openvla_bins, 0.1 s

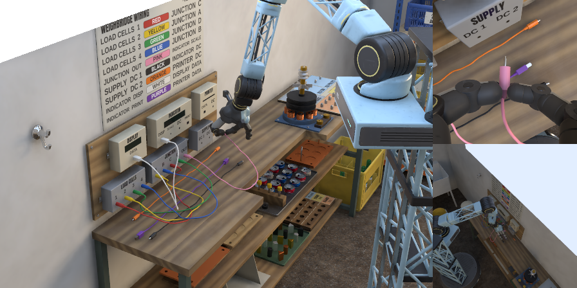R 32 -42 2477, -30 58 75, 88 -13 46, 5, tips 0 -15 158, 30 106 171, 0 13 161, -30 99 174. Base. Camera 2041, 1 -89 -45

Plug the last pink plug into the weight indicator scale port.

118 130 112 128 118 125 0 128 129 127 128 127 129 128 128 127 128 128 128 128 128 128
